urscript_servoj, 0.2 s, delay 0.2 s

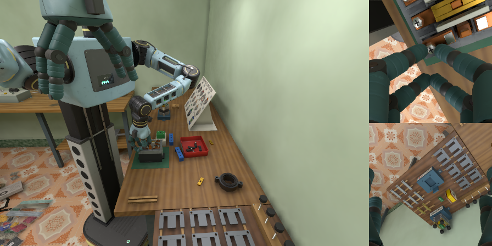R joints 135 61 -99 100 -62 115 144, 400 -299 506, 0 0 -100, 18 98 0, 112, tips 19 -66 131, 19 66 131, -19 66 132, -19 -66 131. L joints 71 14 -108 119 -107 80 112, 211 -1 101, -18 5 -98, 98 7 -17, 6, tips 19 11 131, 19 -10 130, -19 -6 130, -19 6 130. Torso joints 791. Base. Camera 659 -496 582, -36 80 -48, 90 43 3
servoj([2.3549, 1.0711, -1.7348, 1.7449, -1.0901, 2.0132, 2.5059]) # right
rq_move(0) # right
set_thumb([0.019, -0.066, 0.131]) # right
set_index([0.019, 0.066, 0.131]) # right
set_middle([-0.019, 0.066, 0.132]) # right
set_ring([-0.019, -0.066, 0.131]) # right
servoj([1.2406, 0.2526, -1.8823, 2.0789, -1.8645, 1.3909, 1.9553]) # left
rq_move(242) # left
set_thumb([0.019, 0.011, 0.131]) # left
set_index([0.019, -0.010, 0.130]) # left
set_middle([-0.019, -0.006, 0.130]) # left
set_ring([-0.019, 0.006, 0.130]) # left
set_torso([0.791])
set_base([0.000, 0.000, 0.0000])

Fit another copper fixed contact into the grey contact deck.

servoj([2.3542, 1.0716, -1.7352, 1.7436, -1.0914, 2.0132, 2.5038]) # right
set_thumb([0.019, -0.066, 0.132]) # right
set_ring([-0.019, -0.065, 0.131]) # right
servoj([1.2463, 0.2615, -1.9501, 2.2036, -2.0934, 1.3857, 2.1112]) # left
rq_move(255) # left
set_thumb([0.019, 0.006, 0.129]) # left
set_index([0.019, -0.001, 0.127]) # left
set_middle([-0.019, 0.001, 0.127]) # left
set_ring([-0.019, -0.001, 0.127]) # left
set_base([0.000, 0.000, 0.0001])
